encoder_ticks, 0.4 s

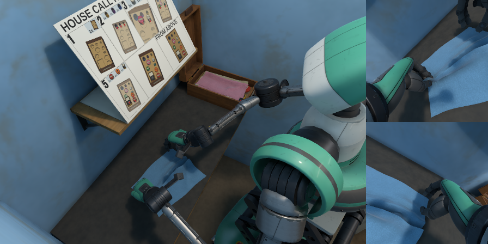R joints 68 -5 -89 79 17 -79 88, 482 194 44, 11 9 -99, 99 5 12, 30, tips 15 24 124, 24 70 126, 6 70 125, -10 40 66, -21 40 59. L joints -17 36 22 118 45 -60 1, 417 386 21, 5 -8 -100, -100 1 -5, 0, tips 14 -38 125, 24 -49 125, 7 -50 125, -10 -43 56, -22 -42 51. Torso joints 236. Base. Camera 28 568 912, 47 -45 -76, -72 -70 -3
2819,1993,1036,2949,2237,1155,3048,30,15,24,124,24,70,126,6,70,125,-10,40,66,-21,40,59,1849,2458,2296,3393,2564,1365,2057,0,14,-38,125,24,-49,125,7,-50,125,-10,-43,56,-22,-42,51,236,0,0,2048

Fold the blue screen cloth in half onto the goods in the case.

2828,1986,1008,2863,2203,1267,3037,30,15,24,124,24,70,125,6,70,125,-10,40,66,-22,40,59,1849,2458,2296,3393,2564,1365,2056,0,17,-59,117,21,-39,121,6,-42,121,-10,-43,56,-21,-42,51,236,0,0,2048
